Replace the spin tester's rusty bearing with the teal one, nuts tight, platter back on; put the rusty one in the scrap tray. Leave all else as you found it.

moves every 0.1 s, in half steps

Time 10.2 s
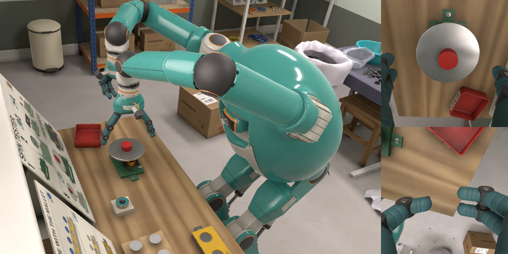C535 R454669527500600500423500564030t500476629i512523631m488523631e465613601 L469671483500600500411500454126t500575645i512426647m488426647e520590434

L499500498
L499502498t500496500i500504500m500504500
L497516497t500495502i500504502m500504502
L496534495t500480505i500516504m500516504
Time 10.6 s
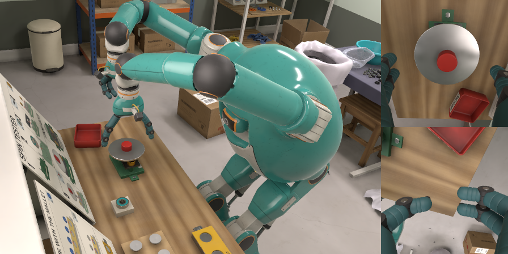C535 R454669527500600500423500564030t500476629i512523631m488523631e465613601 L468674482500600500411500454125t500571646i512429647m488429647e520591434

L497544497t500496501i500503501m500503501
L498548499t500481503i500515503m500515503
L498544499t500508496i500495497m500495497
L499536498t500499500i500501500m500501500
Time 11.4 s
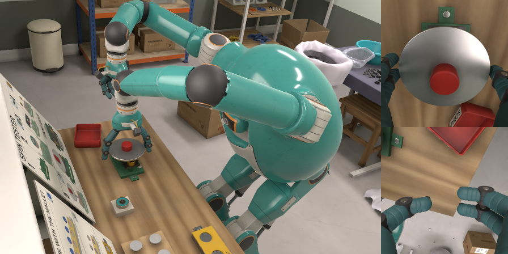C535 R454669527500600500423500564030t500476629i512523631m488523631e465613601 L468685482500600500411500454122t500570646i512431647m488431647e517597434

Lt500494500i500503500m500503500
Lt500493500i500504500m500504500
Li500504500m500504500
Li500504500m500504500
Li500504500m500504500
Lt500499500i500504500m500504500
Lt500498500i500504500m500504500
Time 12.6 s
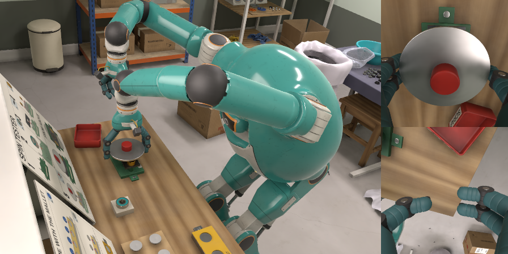C535 R454669527500600500423500564030t500476629i512523631m488523631e465613601 L468685482500600500411500454104t500563646i512442647m488442647e517597434

Lt500483502i500509501m500509501
Lt500479501i500515501m500515501
L500498500i500515501
L501486502t500481501i500516501m500516501
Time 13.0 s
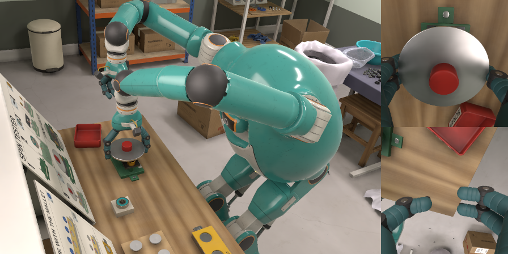C535 R454669527500600500423500564030t500476629i512523631m488523631e465613601 L468685482500600500411500454099t500559646i512443647m488444647e517597434

L501472502m500515501
L501460502t500481501
L502452499m500512501
L508436491e521464494
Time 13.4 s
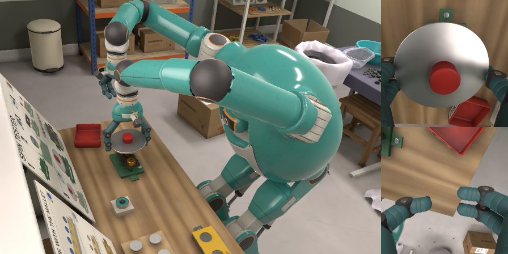C535 R454669527500600500423500564030t500476629i512523631m488523631e465613601 L468676481500600500411500454094t500558646i512446647m488448647e519594433

L515428481
L537446454
L557478429
L565494417e557498409
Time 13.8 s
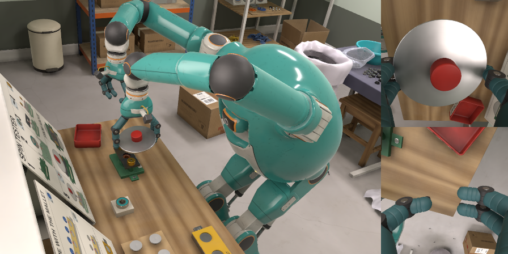C535 R454669527500600500423500564030t500476629i512523631m488523631e465613601 L477667470499600500411499454093t500558646i512446647m488449647e528586424

R501500496500502500500 L565498417
R505504480500504500500 L566502418
R509508460500508500500 L566500418e568518418
R515512435500512500500 L565500417
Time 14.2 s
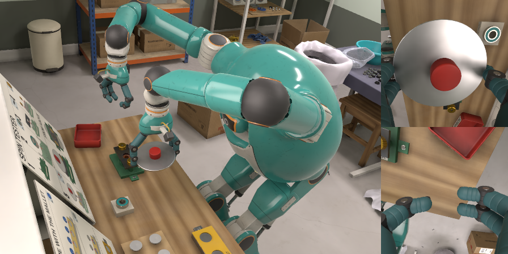C535 R456670521501600500426500568030t500476629i512523631m488523631e463614597 L491667452499600500411499454093t500558646i512446647m488449647e542588405

R517514416501516502500 L565502415
R519514407501516502500e467502408 L566500418
R521514407498518501500 L566500418
R521518413498516501500 L566500418
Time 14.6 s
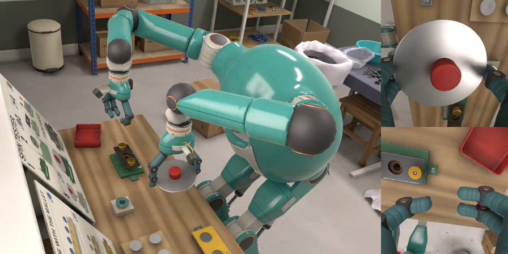C535 R460673502500600500435500576030t500476629i512523631m488523631e456615578 L505667434499600500411499454093t500558646i512446647m488449647e561592391

R520522424500514500500 L566500418e597540453
R517524443 L564500419e601540460
R514524463 L561500422e600534471
R508516483 L551500437e580526483
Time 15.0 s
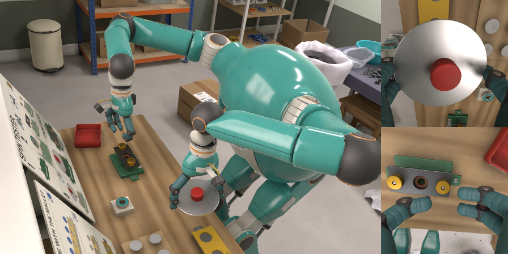C535 R463678491500600501439500579030t500476629i512523631m488523631e454618565 L519668417499600500411500454093t500558646i512446647m488449647e583600383

R503506495 L535500456e554516493
L519498478
L506498492
hold
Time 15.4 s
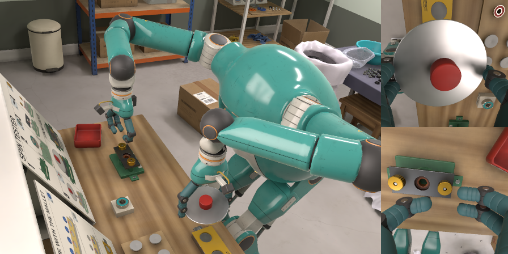C535 R463678491500600500439500579030t500476629i512523631m488523631e454619564 L523668413500600500411500454093t500558646i512446647m488449647e590603382

hold
hold
hold
R502516501500512500500
R502532501500522500500
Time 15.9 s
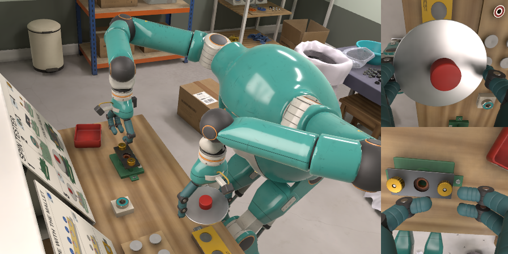C535 R463681491500600500444500583030t500476629i512523631m488523631e454619564 L523668413500600500411500454093t500558646i512446647m488449647e590603382

R502540501500524500500
R502540499498520501500
R502538499498512501500
R502532499
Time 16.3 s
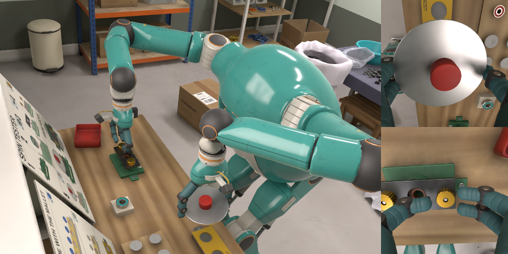C535 R464689491500600500454500589030t500476629i512523631m488523631e453624564 L523668413500600500411500454093t500558646i512446647m488449647e590603382

R501518502
hold
R500500500500500500500
hold
Rt500503500i500496500m500496500
Rt500504500i500495500m500495500
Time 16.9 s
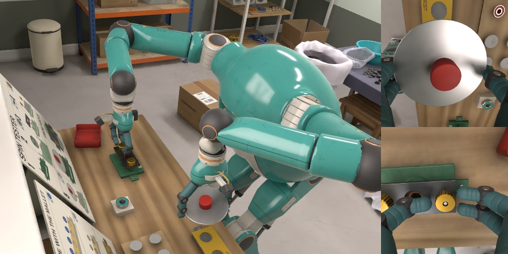C535 R464690491500600500454500589029t500476629i512522631m488522631e453625564 L523668413500600500411500454093t500558646i512446647m488449647e590603382

R500498500500498500500i500495500m500495500
Rt500503500i500495500m500495500
R500500500500496500500t500503500i500495500m500495500
R500500500500490500500t500503500i500495500m500495500
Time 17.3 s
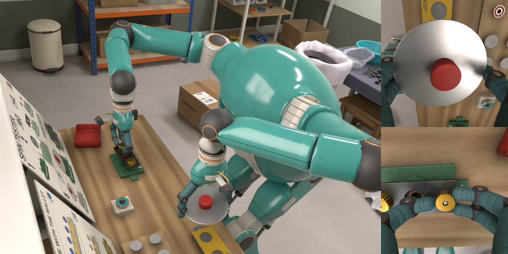C535 R464690491500600500452500588019t500480630i512517631m488517631e453625564 L523668413500600500411500454093t500558646i512446647m488449647e590603382

R500500500500480500500t500499500i500499500m500499500
R500500500500466500500t500505496i500495497m500495497
R500500500500450500500t500512492i500489494m500490494e501494502
R502500499500430500500t500517489i500485491m500486492
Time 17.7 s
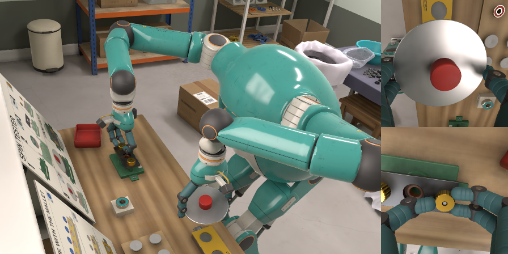C535 R464690491500600500432500574016t500482628i512516630m488514630e453625565 L523668413500600500411500454093t500558646i512446647m488449647e590602382

R501498498500414500500
R502498499502398499500t500517490i500483491m500485492
R502498499500388500500 L500498500
R502498499500384500500e500500500
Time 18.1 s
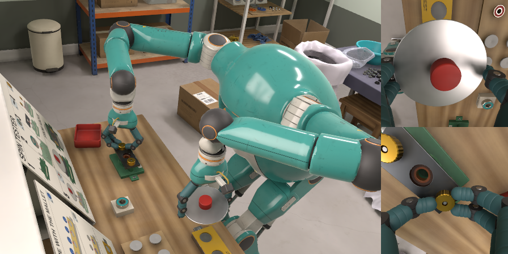C535 R464690491500600500401500511016t500482629i512516631m488515630e453626565 L523668413500600500411500454093t500558646i512446647m488449647e590602382

R500500500500384500500
R502500499502384499500
R502500499502384499500e499502498
R502500499502382499500
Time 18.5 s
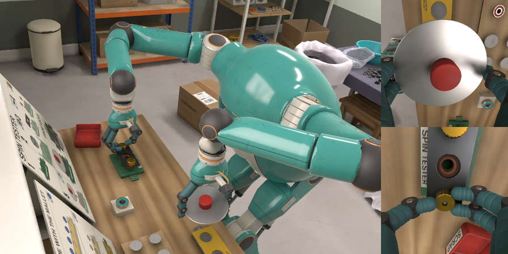C535 R464690491500600500427500432016t500482629i512516631m488514631e453626565 L523668413500600500411500454093t500558646i512446647m488449647e590603382

R502500499500384500500
R502500499500384500500e501496502
R502500499502384501500
R502500499502384501500
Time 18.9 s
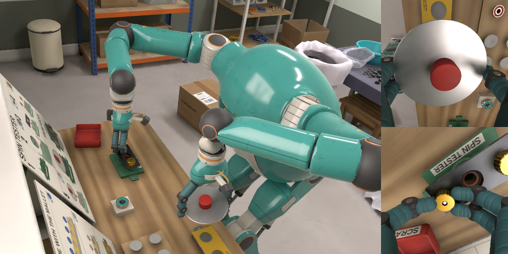C535 R464690491500600500504500400016t500482629i512516631m488514631e453626565 L523668413500600500411500454093t500558646i512446647m488449647e590602382

R500500500502384499500
R500500500502382499500
R500500500502384501500e499500498
R500500500501384502500
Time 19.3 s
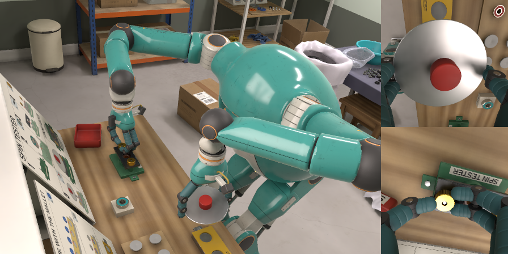C535 R464690491500600500578500438016t500482629i512516631m488514631e453627565 L523668413500600500411500454093t500558646i512446647m488449647e590603382

R500500500501386502500
R500500500502384501500e500496500
R500500500502384501500
R500500500502384501500
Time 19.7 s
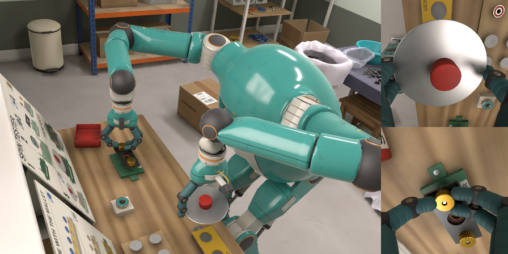C535 R464690491500600500598500519016t500482629i512516631m488514631e453627565 L523668413500600500411500454093t500558646i512446647m488449647e590602382

R500500500500386500500
R500500500500384500500
R500500500501384502500e500498500
R499500498501384502500
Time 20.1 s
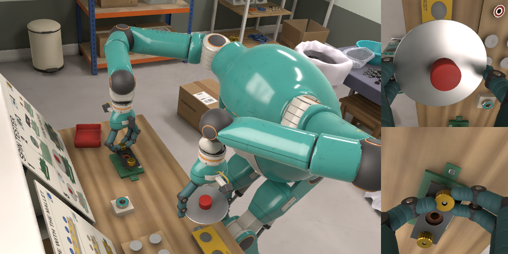C535 R464690491500600500550500586016t500482629i512516631m488514631e453628565 L523668413500600500411500454093t500558646i512446647m488449647e590602382

R499500498500394500500
R499500498500432500500
R499500498498474501500
Rt500517490i500483489m500485491
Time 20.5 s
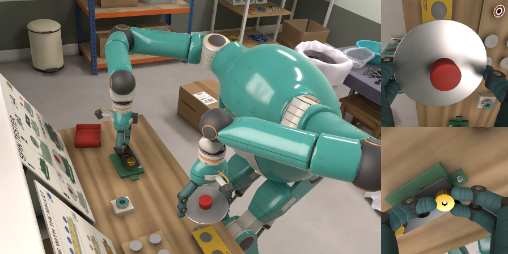C535 R464690491500600500501500600016t500482629i512516631m488514631e453628564 L523668413500600500411500454093t500558646i512446647m488449647e590602382

hold
R499500498500502500500t500513493i500486492m500488493
R499500498500506500500t500505498i500495498m500496498
R499500498498516501500t500499500i500501500m500501500
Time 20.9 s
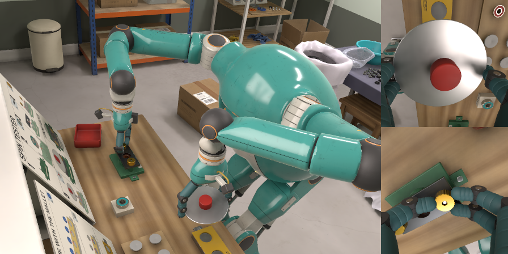C535 R464690491500600500503500600016t500482629i512516631m488515631e453628564 L523668413500600500411500454093t500558646i512446647m488449647e590602382

R499500498498548501500t500498500i500502500m500502500e501490502
R500500500500580500500t500496500i500504500m500503500
R500500500500604500500t500496500i500504500m500504500
R500502500498616501500
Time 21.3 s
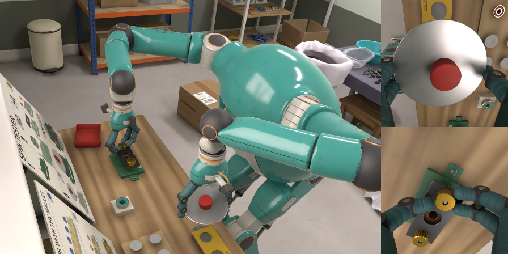C535 R464690491500600500561500579024t500478629i512520631m488518631e453627564 L523668413500600500411500454093t500558646i512446647m488449647e590602382

R498500501498620501500t500499500m500503500e500498500
R499500502499620498500
R501498502499620498500t500501500
R501500502498620501500i500500499e501494502
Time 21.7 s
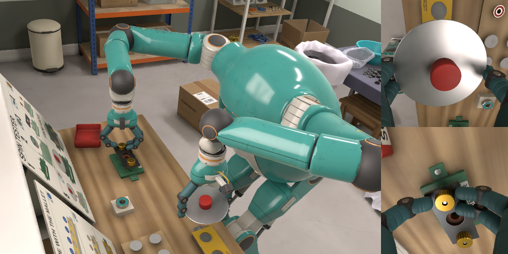C535 R464690491500600500600500503025t500478629i512521631m488520631e453628565 L523668413500600500411500454093t500558646i512446647m488449647e590603382

R500500500498622501500
R500500500499622498500
R502500499499622498500e500494500
R502500499500622500500
